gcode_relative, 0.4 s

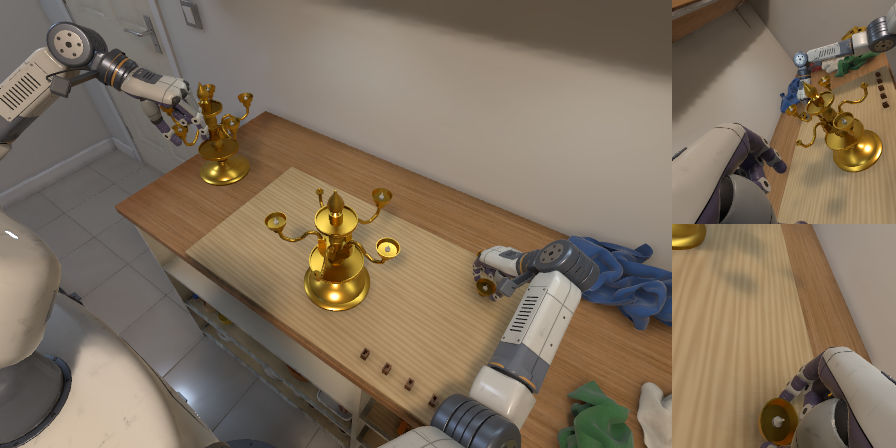R 690 -285 898, 0 0 -100, 50 87 0, 25, tips 15 17 124, 15 70 125, 6 44 66, -10 40 59, -22 40 54. L 453 302 1194, 13 -27 -95, -43 85 -30, 33, tips 15 -14 125, 15 -80 126, 6 -44 74, -10 -40 65, -21 -39 60. Base. Camera 131 -288 1603, 54 40 -74, 59 -81 -1

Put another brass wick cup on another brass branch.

T1 G91 G1 X-25.4 Y11.0 Z47.5 A0.0 B-0.5 C0.0 S10.7
T1 M100 (middle) 0.0 1.0 0.0
T1 M100 (ring) 0.1 1.3 0.2
